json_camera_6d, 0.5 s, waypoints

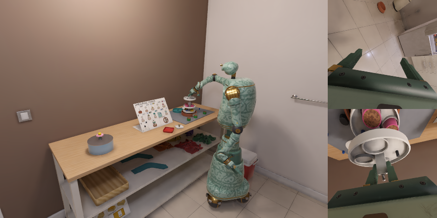R 318 -165 2180, -46 51 72, -75 21 -63, 24. L 667 578 1582, 63 72 -28, -9 -30 -95, 110. Base. Camera 1621, 0 -95 -30
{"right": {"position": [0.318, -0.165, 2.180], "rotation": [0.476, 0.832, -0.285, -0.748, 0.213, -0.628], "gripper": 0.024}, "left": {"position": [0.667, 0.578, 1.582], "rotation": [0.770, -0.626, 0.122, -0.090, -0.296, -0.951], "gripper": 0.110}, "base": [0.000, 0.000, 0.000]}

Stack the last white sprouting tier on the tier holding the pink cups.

{"right": {"position": [0.319, -0.122, 2.193], "rotation": [0.477, 0.831, -0.287, -0.748, 0.212, -0.629], "gripper": 0.001}, "left": {"position": [0.667, 0.578, 1.582], "rotation": [0.770, -0.626, 0.122, -0.090, -0.296, -0.951], "gripper": 0.110}, "base": [0.000, 0.000, 0.000]}
